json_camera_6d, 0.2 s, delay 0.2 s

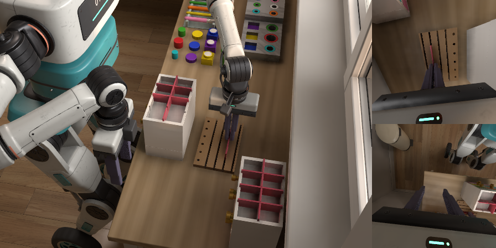R -147 97 1049, 0 65 76, 21 -75 63, 60. L 128 32 1355, 0 65 76, -98 -17 14, 3. Base. Camera 1090, 0 -65 -76
{"right": {"position": [-0.147, 0.097, 1.049], "rotation": [-0.977, -0.164, 0.135, 0.212, -0.746, 0.631], "gripper": 0.060}, "left": {"position": [0.128, 0.032, 1.355], "rotation": [-0.220, 0.742, -0.633, -0.975, -0.170, 0.140], "gripper": 0.003}, "base": [0.000, 0.000, 0.000]}

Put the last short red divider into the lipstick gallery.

{"right": {"position": [-0.147, 0.097, 1.049], "rotation": [-0.977, -0.164, 0.135, 0.212, -0.746, 0.631], "gripper": 0.060}, "left": {"position": [0.128, 0.025, 1.347], "rotation": [-0.220, 0.742, -0.634, -0.976, -0.169, 0.141], "gripper": 0.000}, "base": [0.000, 0.000, 0.000]}
